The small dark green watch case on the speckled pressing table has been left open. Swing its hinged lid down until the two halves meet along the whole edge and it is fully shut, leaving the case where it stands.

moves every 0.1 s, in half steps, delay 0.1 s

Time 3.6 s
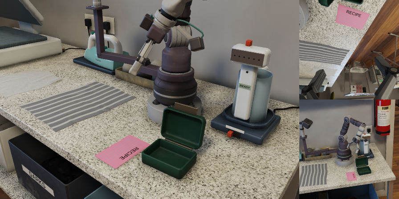C525 R490546399450585516485509402092e520495431

hold
R508504498500500493500
R522510495496500483500
R536518492495500471500
R547526489492500460500
R552528488491500454500
R555530487490500451500
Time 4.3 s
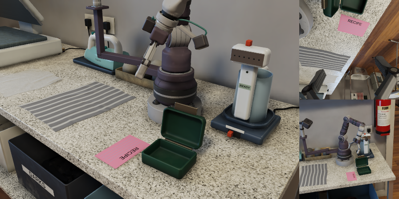C525 R494548397460591514486509401092e519494432

R557528488490500451500
R556530490491500450500
R556528490491500450500
R553528491491500450500
R551528490491502450500
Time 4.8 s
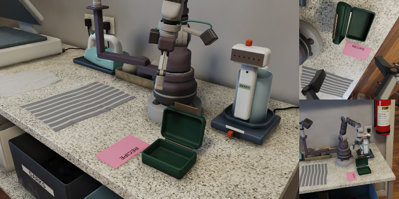C525 R504554395490599508488507401092e516493436

R551528490490502449500
R549530490490502449500
R549530490491500447500
R548528492491500447500
R546528491490500449500
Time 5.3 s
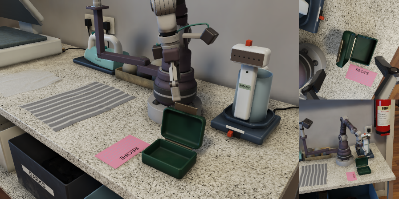C525 R514560393522598503490505401092e512494434

R545528493490500449500
R541528491490500449500
R539526491490502451500
R536524492491502454500
R530520493492502460500
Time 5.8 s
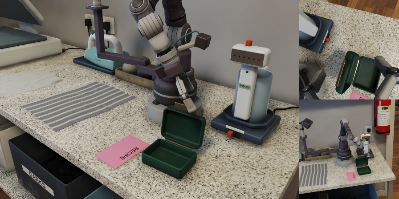C525 R522565392553585497491502400092e505497428

R525518494494500465500
R517514496494500475500
hold
R506504499
hold
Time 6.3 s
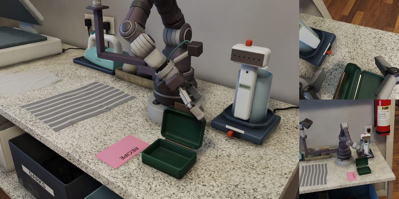C525 R526569391570572494491500400092e499502423

R500500500501500498500
R500500500
hold
hold
R500508500
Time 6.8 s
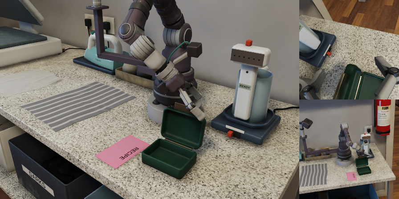C525 R527569391571571494491500400092e499503423

R501522503
R501536503
R500544500
R494536491
R484520480
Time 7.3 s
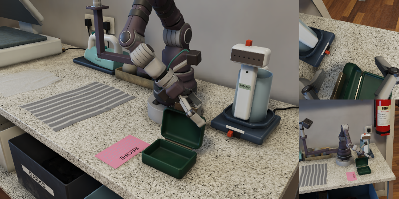C525 R527574391571570494491500400092e498504421

R478504472
R475494465
R479492470
hold
R493498489
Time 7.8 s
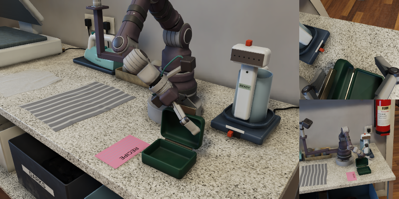C525 R523575386571571494491500400092e495508418

hold
hold
hold
R497500498500502500500
R486504484500506500500
R471506470498512499500
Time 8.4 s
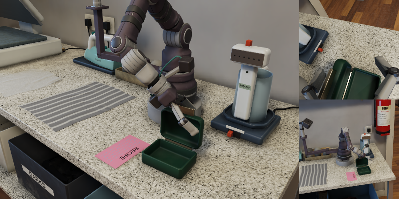C525 R522574385570571493490500400092e495509418

R459510460498524499500
R451512457498536496500
R447516457498544496500
R447518460496548495500
R448522463496550495500
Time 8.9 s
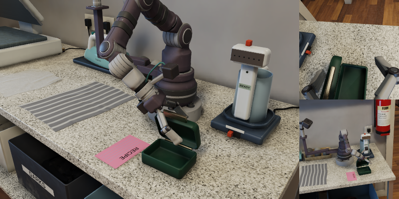C525 R514576377569569480472500404092e491513418

R449528468496550495500
R452532472498550496500
R456536477498550496500
R461536480498548496500
R467536484498542496500
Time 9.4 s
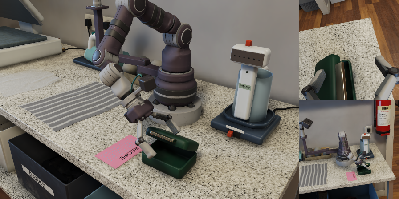C525 R505582372561567457443500418092e486516419

R472536487498532496500
R479538489498522499500
R485536490
R492532495
R495522497
